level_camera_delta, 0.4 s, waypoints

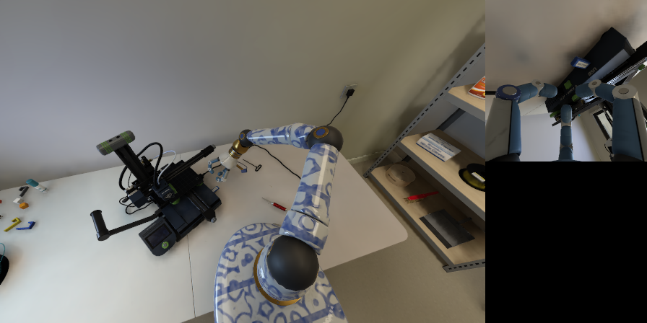R -131 720 493, -60 75 -26, -49 -61 -62, 32, tips 0 -24 133, 21 12 133, -21 12 133. Base. Camera 1529, 0 78 63, 100 0 0

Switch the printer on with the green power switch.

R490488508493502523501t500500500i501500500m500500500 B500500500
